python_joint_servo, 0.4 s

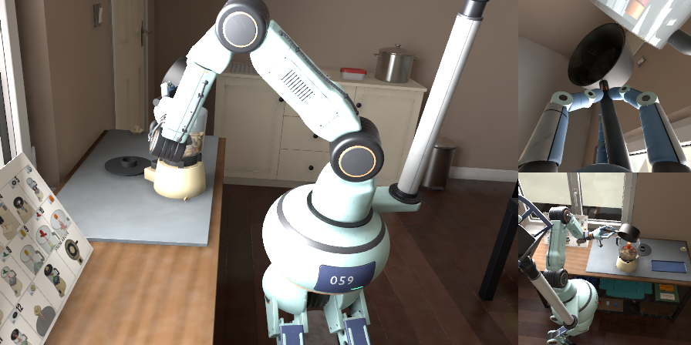R joints 108 44 117 -102 91 72, -422 -385 365, -96 12 26, -12 -99 3, 13, tips 0 -11 143, 12 8 144, -15 9 145. Torso joints 207. Base. Camera 887 -473 694, -89 24 -39, 22 97 9
arm.servo_j([1.883, 0.767, 2.043, -1.780, 1.593, 1.252])
arm.gripper.move(0.013)
arm.move_thumb(0.000, -0.011, 0.143)
arm.move_index(0.012, 0.008, 0.144)
arm.move_middle(-0.015, 0.009, 0.145)
torso.move(0.207)
base.move(0.000, 0.000, 0.000)

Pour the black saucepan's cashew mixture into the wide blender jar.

arm.servo_j([1.890, 0.851, 2.008, -1.796, 1.718, 1.467])
arm.gripper.move(0.024)
arm.move_thumb(-0.001, 0.002, 0.137)
arm.move_index(-0.029, -0.004, 0.109)
arm.move_middle(0.026, -0.015, 0.098)
